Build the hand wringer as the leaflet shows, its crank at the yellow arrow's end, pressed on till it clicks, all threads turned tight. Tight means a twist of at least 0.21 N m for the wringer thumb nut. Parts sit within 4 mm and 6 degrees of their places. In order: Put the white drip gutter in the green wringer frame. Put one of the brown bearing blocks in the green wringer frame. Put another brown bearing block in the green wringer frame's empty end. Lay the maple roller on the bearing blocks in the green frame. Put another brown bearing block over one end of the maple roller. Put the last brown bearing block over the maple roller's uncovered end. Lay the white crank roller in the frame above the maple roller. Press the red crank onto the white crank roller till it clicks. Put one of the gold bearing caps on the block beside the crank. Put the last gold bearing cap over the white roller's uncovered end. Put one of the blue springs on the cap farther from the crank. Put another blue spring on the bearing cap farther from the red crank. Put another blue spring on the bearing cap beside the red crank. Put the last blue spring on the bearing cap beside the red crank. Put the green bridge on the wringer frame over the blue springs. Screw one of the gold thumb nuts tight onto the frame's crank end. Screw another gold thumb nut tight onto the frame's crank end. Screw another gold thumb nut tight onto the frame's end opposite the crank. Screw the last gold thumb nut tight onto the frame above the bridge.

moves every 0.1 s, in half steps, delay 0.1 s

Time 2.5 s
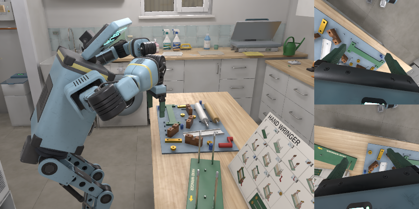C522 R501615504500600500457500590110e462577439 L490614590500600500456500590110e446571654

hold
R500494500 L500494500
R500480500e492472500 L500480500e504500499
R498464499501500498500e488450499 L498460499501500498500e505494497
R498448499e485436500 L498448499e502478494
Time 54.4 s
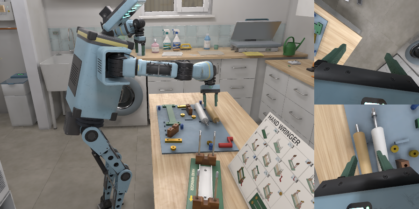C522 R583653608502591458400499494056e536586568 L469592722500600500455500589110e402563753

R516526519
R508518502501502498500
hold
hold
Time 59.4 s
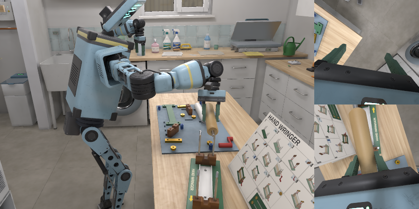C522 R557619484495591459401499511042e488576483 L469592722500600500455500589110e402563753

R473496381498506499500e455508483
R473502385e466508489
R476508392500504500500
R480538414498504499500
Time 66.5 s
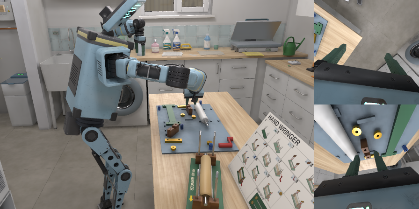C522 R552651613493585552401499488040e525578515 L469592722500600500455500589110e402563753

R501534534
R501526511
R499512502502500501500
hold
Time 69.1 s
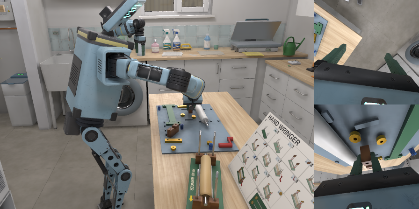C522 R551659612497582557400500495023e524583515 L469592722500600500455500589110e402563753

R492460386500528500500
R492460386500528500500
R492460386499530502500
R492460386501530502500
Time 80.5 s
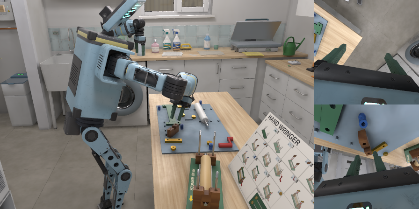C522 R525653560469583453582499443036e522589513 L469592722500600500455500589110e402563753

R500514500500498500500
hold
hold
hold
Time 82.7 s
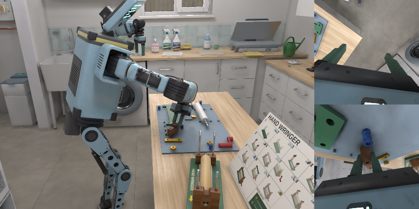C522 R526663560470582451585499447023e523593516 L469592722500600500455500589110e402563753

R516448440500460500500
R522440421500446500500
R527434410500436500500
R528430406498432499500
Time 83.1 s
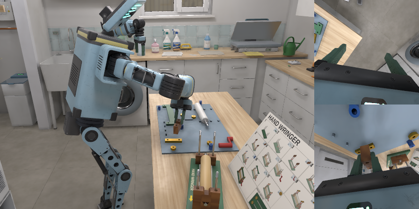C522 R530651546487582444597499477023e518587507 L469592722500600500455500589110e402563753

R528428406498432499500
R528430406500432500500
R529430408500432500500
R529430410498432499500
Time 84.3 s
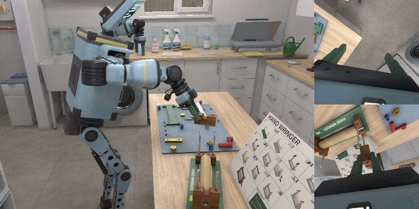C522 R547617489555582482530501595023e445562476 L469592722500600500455500589110e402563753

R507516475500482500500
R503512488498492499500
hold
hold
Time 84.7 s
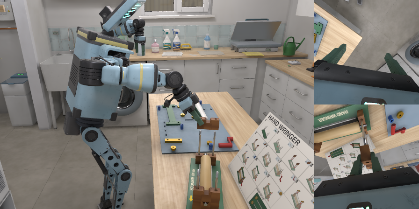C522 R549619484557582489517501598023e442561477 L469592722500600500455500589110e402563753

hold
hold
R499504502
R501510502502500501500
R501512502
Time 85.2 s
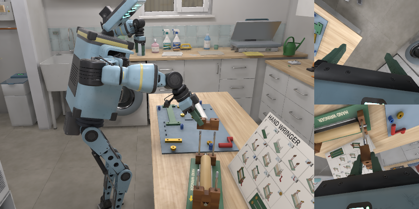C522 R548620485557582489517501598023e442561477 L469592722500600500455500589110e402563753

R499512502501500502500
R499512502
R500510500
R500510500
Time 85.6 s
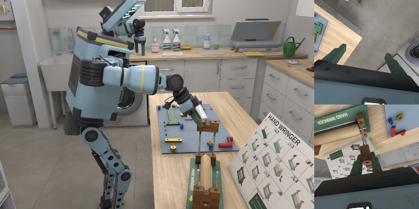C522 R549623485555583490517500598023e443562477 L469592722500600500455500589110e402563753

R500512500
R500512500
R500510500
R500510500
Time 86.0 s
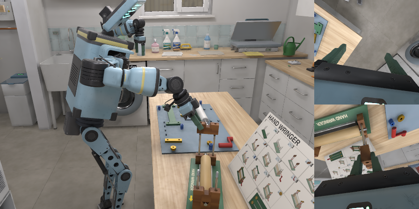C522 R549625485556583490517500598023e444562477 L469592722500600500455500589110e402563753

R500512500
R500512500
R500510500
R500510500
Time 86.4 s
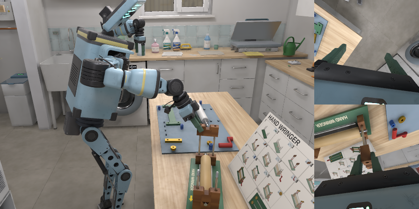C522 R549628485556583490517500598023e444562476 L469592722500600500455500589110e402563753

R498512501
hold
hold
R500500500
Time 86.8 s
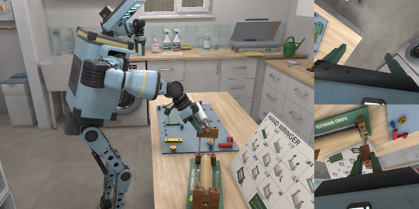C522 R549629485556582490518500598023e445563476 L469592722500600500455500589110e402563753

hold
R500502500
R500516500e501510498
R500534500e505516497
R500552500e511516497
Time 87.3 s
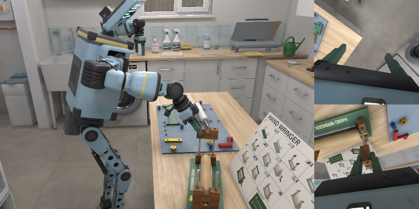C522 R549632485556582490517500598023e445563476 L469592722500600500455500589110e402563753

R500562500e516516496
R500566500e518520496
R500564500e519522497
R500554500
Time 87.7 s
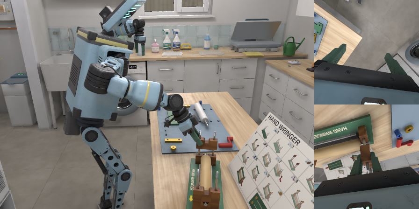C522 R549646485556583490517500599023e449567475 L469592722500600500455500589110e402563753

R500540500
R498522501
hold
hold
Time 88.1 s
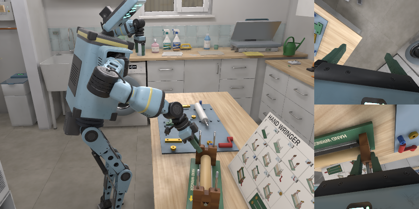C522 R549653485556582490517500598023e452570475 L469592722500600500455500589110e402563753

R500502500
R500502500500500500513
hold
hold
hold
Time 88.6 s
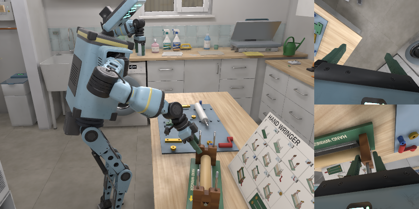C522 R549653485556582490517500598036e451571475 L469592722500600500455500589110e402563753

R500498500
R493484502
R482468504
R474450505e460478503
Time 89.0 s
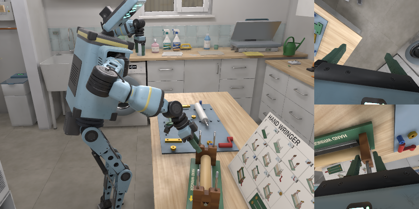C522 R548651485556582490518500598036e451570475 L469592722500600500455500589110e402563753

R469440506e453474506
R473442507e459474507
R479454509501500502500e473476507
R491474525508506510500e501484502
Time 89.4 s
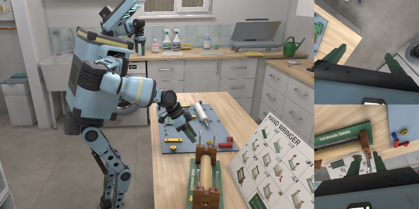C522 R542639487556582490517500598036e442565476 L469592722500600500455500589110e402563753

R498494547516512519503e530494498
R498504574523516529500e555500494
R496504596529522537500e572506493
R496506615534526542500e588516495
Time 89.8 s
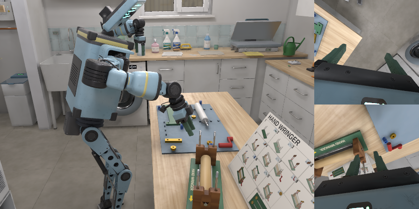C522 R540637499541591497528491596039e446563476 L469591722500600500455500589110e402563753

R497506626537528547504e603524503
R500502631536530549500e606528508
R502502631537530547500e605530516
R506502630535530541500e594530520
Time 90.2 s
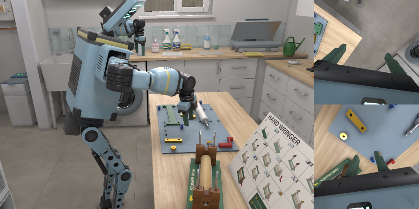C522 R540638526509598516553482583043e467567477 L469592722500600500455500589110e402564753

R511506627532530536504
R520506626527530530500
R525510623524530525500
R531514621519532520500
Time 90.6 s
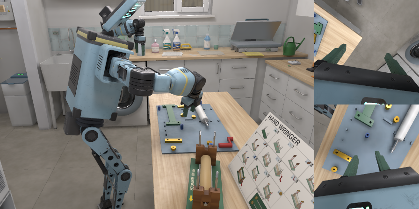C522 R542639553490592537575482564047e487573482 L469592722500600500455500589110e402563753

R538516618515532514504
R546520614510532509500
R549524611505532504500
R553526610502532501500
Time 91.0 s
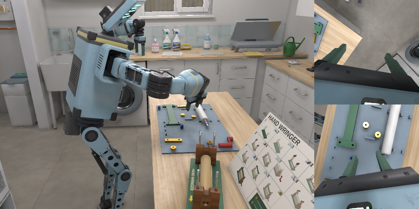C522 R551643579491587548589486543051e504580492 L469592722500600500455500589110e402563753

R555526608501532498504e566526570
R556526605501532498500e562520575
R555526602501532498500
R548526590501528498500
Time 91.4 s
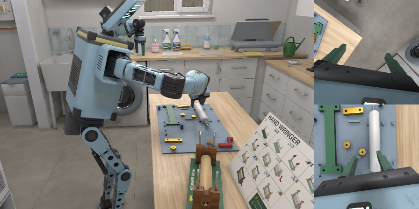C522 R562649602502587550597486520055e519586508 L469592722500600500455500589110e402563753

R542522576499522496500
R527526545499514496500
R516528519
R507520504501504498500
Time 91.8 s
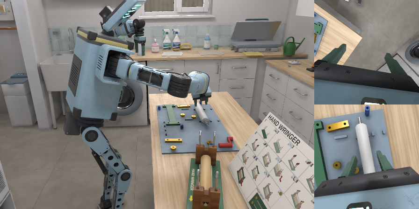C522 R569654616509587549599486507055e527590522 L469592722500600500455500589110e402563753

R502508499
hold
hold
R500512500
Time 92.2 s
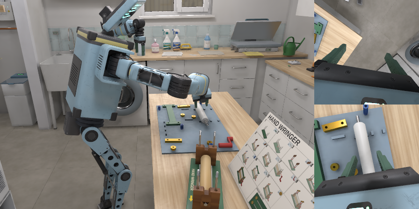C522 R569656616511587549599485505055e527592523 L469592722500600500455500589110e402563753

R500526500501498498500
R500534500
R500534500
R500532500
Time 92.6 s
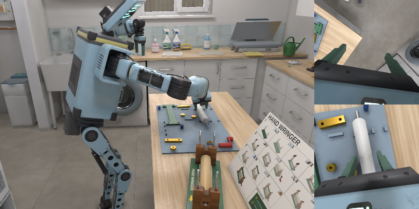C522 R569662616511587549599484506055e527594524 L469592722500600500455500589110e402563753

R500532500
R500530500
R500524500
R501514498
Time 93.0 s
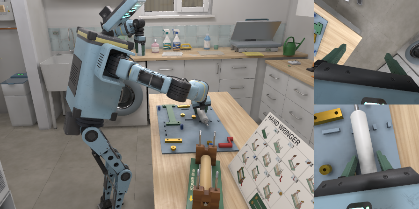C522 R569668616511587549599484506055e527597525 L469592722500600500455500589110e402563753

hold
hold
R500500500500500500460
R500500500500500500460
R500500500500500500460
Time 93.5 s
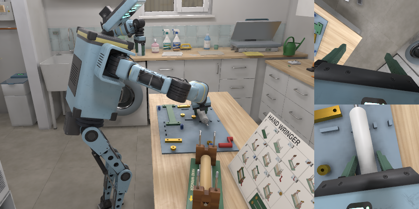C522 R569669616511587549599484506048e527597525 L469592722500600500455500589110e402563753

R500500500500500500490
R500500500500500500490
R500500500500500500490
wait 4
R500480500
R500458500
R503432503e505466491
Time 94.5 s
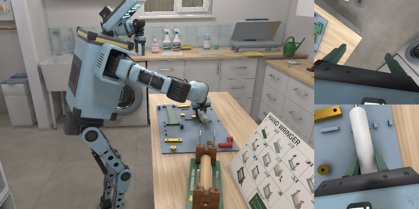C522 R569669616510587549599485506042e527597525 L469592722500600500455500589110e402563753

R500422500
R498430499
R498452499
R500476500
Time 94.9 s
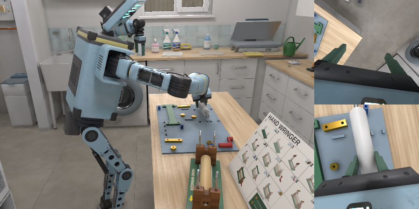C522 R569655616511587549599484506042e527591522 L469592722500600500455500589110e402563753

hold
hold
hold
B499497499
B497492496
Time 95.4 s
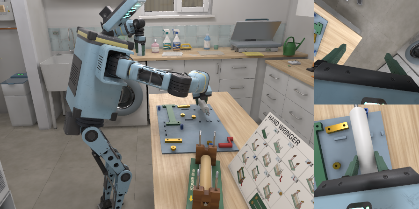C522 R569652616511587549599484506042e527590522 L469592722500600500455500589110e402563753

B494486494
B491480491
B489475489
B488471488
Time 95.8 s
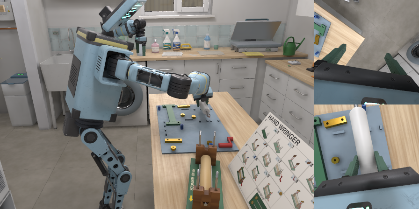C522 R570652608512587548599484505042e526590514 L471592715500600500456500590110e405563747

B487468487
B486466485
B485465484
B485464484
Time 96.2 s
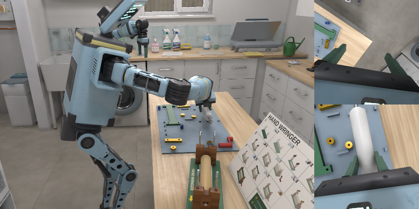C522 R571652587514587548599484501042e523590495 L476592698500600500460500592110e412563733

B486465485
B487467486
R499496502 B488471487
B489474488
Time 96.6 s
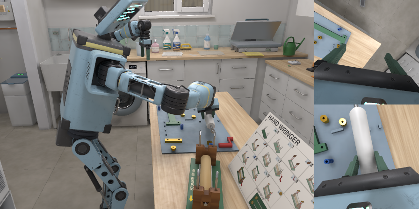C522 R571652563516587548599484496042e519590474 L482592678500600500464500593110e419563717

B491478491
B493483493
B495489495
hold
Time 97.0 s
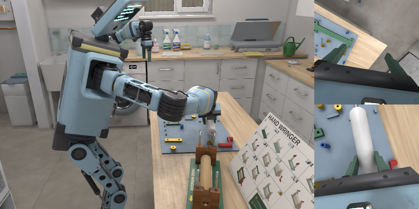C522 R570652548517586547599484493042e516590461 L484591666500600500467500594110e422563706

hold
hold
hold
hold
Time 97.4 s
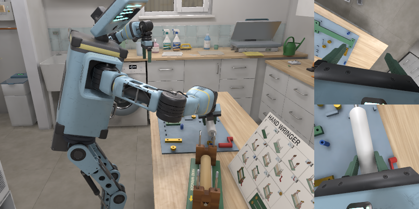C522 R569652547517587547598484493042e515590459 L484592665500600500467500594110e423563705

hold
hold
hold
hold
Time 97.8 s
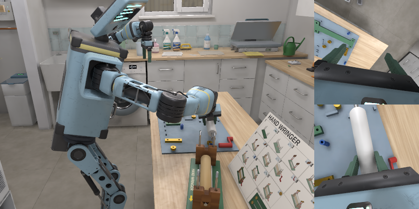C522 R570652547517587547598484493042e515590459 L484592665500600500467500594110e423563705

hold
R498476499
R498454499
R499428496
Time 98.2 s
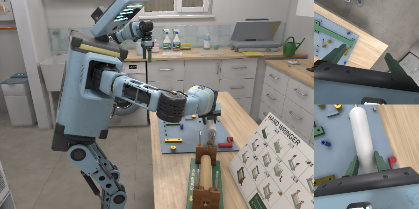C522 R570649547517587547598484493042e515589459 L485592665500600500467500594110e423563705

R494414486
R491404458501502502500
R484410429501502504500
R477428402501502504500
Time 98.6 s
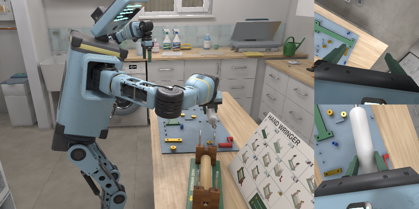C522 R568632541517587547599485492042e513583455 L485592665500600500467500594110e423563705

R473450387501502504500
R473462381500504506500
R473464381500504506500
R473466381500504506500
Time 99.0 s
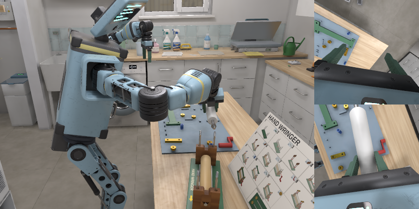C522 R563621517515587547599489490042e500579440 L484592665500600500467500594110e423563705

R471468380500504506500
R471468378500504506500
R473470379500504506500
R473486379500504506500
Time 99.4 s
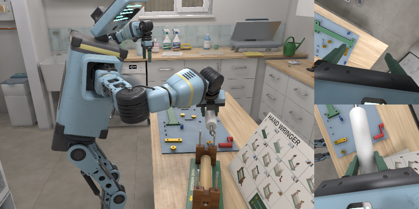C522 R557614491512588547599494487042e484575430 L484592665500600500467500594110e423563705

R473506379500504506500
R474530383500504506500e451500481
R476552392500504506500
R479574409501502504500
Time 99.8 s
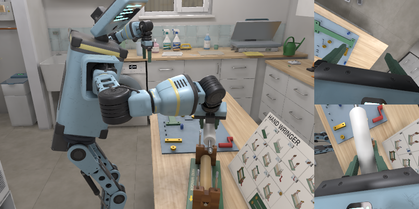C522 R551620463509588547599499484042e470574425 L484592665500600500467500594110e423563705

R483590425499502504500
R490590454499502502500
R496580476
R498560491
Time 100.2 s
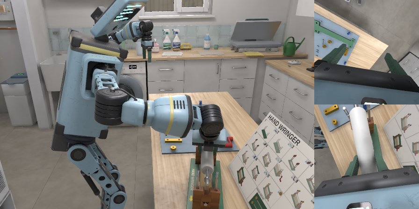C522 R549637453507588548599501484042e468574424 L484592665500600500467500594110e423563705

R499540498
R498518499
hold
hold
